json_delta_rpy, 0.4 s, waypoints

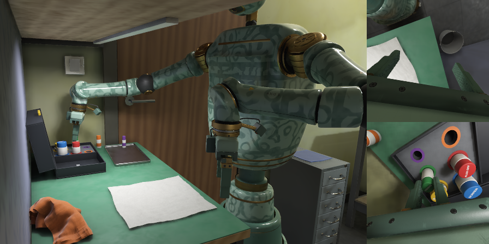R 556 -540 78, 15 -4 -99, 30 95 0, 23. L 347 250 128, 1 -1 -100, 55 84 0, 110. Base. Camera 764 761 404, -50 -84 -19, -86 50 3

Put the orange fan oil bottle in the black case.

{"right": {"position": {"x": -0.6, "y": 0.1, "z": -0.5}, "rotation": {"roll": 0.1, "pitch": 0.0, "yaw": 0.0}, "grip": 0.33}, "base": {"forward": 0.0, "left": 0.1, "turn_left": 0.0}}
